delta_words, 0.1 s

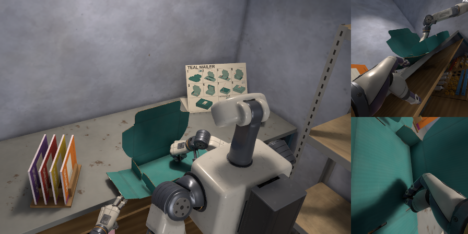R 89 1062 1268, 2 92 39, -100 -1 8, 0, tips 12 31 123, 21 41 122, 6 43 122, -10 43 56, -22 42 51. L -149 1108 947, 24 63 74, -20 78 -60, 96, tips 15 12 122, 24 -106 124, 6 -107 125, -10 -40 66, -21 -39 60. Base. Camera 1923, 4 54 84, 100 -8 0

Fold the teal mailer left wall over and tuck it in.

R right 1 down 12 away 1 tipnear 1t507538481i495487492m498485490r500500500l501499501 L right 2 up 24 away 4 tipnear 5 cw 2 tipleft 2 close 10t500488502i500509502m500505500r500500500l501500499 B500500500
